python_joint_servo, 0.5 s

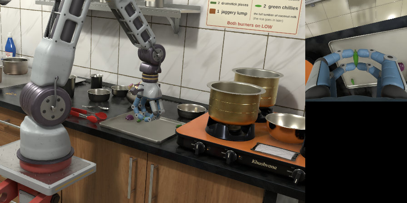R joints 22 12 130 0 39 -101, 665 -149 63, 0 0 -100, 18 98 0, 7, tips 18 -12 130, 18 11 130, -18 9 130, -18 -9 130. Torso joints 336. Camera -476 -845 509, 83 49 -27, 53 -85 6
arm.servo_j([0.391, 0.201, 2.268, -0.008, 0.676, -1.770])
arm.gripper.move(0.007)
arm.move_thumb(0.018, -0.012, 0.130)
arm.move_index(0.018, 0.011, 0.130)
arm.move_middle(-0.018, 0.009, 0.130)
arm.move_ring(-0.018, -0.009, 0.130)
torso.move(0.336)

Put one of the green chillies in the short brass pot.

arm.servo_j([0.484, 0.174, 1.992, -0.039, 1.044, -1.907])
arm.gripper.move(0.000)
arm.move_thumb(0.018, -0.009, 0.128)
arm.move_index(0.018, 0.007, 0.128)
arm.move_middle(-0.018, 0.005, 0.128)
arm.move_ring(-0.018, -0.006, 0.129)
